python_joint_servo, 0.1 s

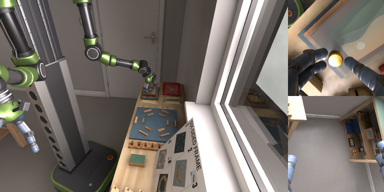R joints 52 -17 135 22 -109 23, 347 -473 347, 53 -50 -68, 8 -77 63, 126, tips 0 -75 146, 12 74 147, -12 74 147. L joints 32 -5 80 -28 -43 -135, 394 453 59, 0 -1 -100, 47 88 -1, 27, tips 0 22 145, 12 -22 146, -12 -23 146. Torso joints 822. Base. Camera 806 -595 722, -34 77 -53, 91 41 0
right.servo_j([0.906, -0.292, 2.360, 0.377, -1.903, 0.394])
right.gripper.move(0.126)
right.move_thumb(0.000, -0.075, 0.146)
right.move_index(0.012, 0.074, 0.147)
right.move_middle(-0.012, 0.074, 0.147)
left.servo_j([0.552, -0.086, 1.400, -0.482, -0.748, -2.349])
left.gripper.move(0.027)
left.move_thumb(0.000, 0.022, 0.145)
left.move_index(0.012, -0.022, 0.146)
left.move_middle(-0.012, -0.023, 0.146)
torso.move(0.822)
base.move(0.000, 0.000, 0.000)

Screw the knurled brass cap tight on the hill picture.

left.servo_j([0.475, -0.010, 1.325, -0.717, -1.109, -1.719])
left.gripper.move(0.034)
left.move_thumb(0.000, 0.026, 0.146)
left.move_index(0.012, -0.025, 0.146)
left.move_middle(-0.012, -0.025, 0.146)
